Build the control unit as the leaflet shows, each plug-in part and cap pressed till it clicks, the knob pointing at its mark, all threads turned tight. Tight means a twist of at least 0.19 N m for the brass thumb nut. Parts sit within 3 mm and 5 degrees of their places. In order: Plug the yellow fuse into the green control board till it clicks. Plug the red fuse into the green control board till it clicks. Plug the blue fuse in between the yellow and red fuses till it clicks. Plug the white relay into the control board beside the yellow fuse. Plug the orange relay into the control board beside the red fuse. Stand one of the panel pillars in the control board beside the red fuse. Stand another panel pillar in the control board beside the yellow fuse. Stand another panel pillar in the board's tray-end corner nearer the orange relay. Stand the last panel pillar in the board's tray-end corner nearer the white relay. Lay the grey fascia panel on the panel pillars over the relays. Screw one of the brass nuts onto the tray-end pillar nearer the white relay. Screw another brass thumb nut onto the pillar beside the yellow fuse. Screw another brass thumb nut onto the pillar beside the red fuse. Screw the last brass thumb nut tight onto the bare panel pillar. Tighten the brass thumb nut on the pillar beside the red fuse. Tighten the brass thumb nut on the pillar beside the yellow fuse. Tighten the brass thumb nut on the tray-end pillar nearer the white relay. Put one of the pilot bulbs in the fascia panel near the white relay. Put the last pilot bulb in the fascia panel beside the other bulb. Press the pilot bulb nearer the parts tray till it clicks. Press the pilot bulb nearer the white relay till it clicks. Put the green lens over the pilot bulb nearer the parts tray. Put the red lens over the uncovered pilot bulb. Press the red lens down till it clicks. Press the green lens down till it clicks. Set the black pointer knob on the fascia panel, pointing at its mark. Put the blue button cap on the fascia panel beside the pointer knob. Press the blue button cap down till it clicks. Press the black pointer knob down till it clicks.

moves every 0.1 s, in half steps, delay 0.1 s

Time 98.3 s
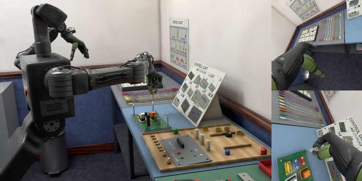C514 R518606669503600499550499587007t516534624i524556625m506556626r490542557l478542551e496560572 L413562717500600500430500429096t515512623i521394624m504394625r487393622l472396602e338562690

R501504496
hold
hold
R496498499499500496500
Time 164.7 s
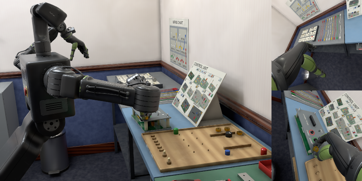C514 R506620606498600505561497580017t516531624i524562626m507564625r490543556l478542551e507571507 L412562716500600500430500429096t515512623i521394624m504394625r487393622l472396602e337561689

R505502493497610504500
R505502493495612503500e502522606
R503502492495614503500e501492611
R503500492495614503500e502454608
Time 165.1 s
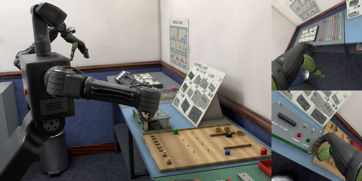C514 R506620607497600506599502512017t517530624i524562626m507563625r490543556l478542551e508577524 L413562716500600500430500429096t515512623i521394624m504394625r487393622l472396602e337561689

R503500492493610503500e497440599
R501500490493598503500e491446584
R501498490496578501500t500517494m499493497e491450559
R501498492498548502500e492470537
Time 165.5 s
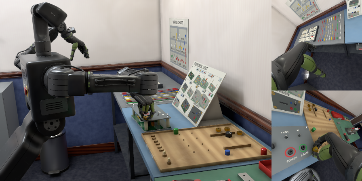C514 R507620607498600506581505441017t517529625i524561626m507562625r490543556l478542551e508567544 L413562716500600500430500429096t515512623i521394624m504394625r487393622l472396602e337561689

R499498492498520500500e495490517
Re499494504
hold
Rt499518495i499495498m500495498
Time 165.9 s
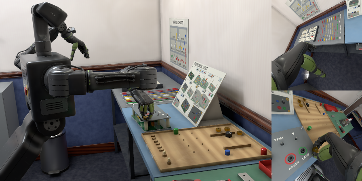C514 R507621607499600506571505430017t516528624i523560625m506561624r490543556l478542551e507562548 L413562716500600500430499429096t515512623i521394624m504394625r487393622l472396602e337561689

Rt499515495
Rt500506498i500498499m500498499
Rt500499500i500501500m500501500
Rt500497500i500503500m500503500
Rt500496500i500505500m500505500
